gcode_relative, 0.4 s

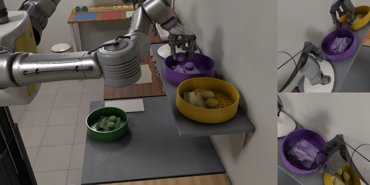R 708 -3 466, -1 0 -100, 99 12 -1, 30, tips 14 25 134, 26 73 135, 7 70 135, -11 44 65. L 669 220 475, 1 0 -100, -88 48 -1, 57, tips 13 -14 134, 26 -87 135, 7 -88 135, -11 -43 71. Base. Camera 464 -963 919, 6 84 -54, 100 -9 -3

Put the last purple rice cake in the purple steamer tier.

T1 G91 G1 X46.6 Y30.4 Z-13.1 A-0.1 B-0.1 C-1.8 S15.3
T2 G91 G1 X-15.4 Y9.7 Z0.5 A-0.1 B-0.2 C-5.7 S57.2
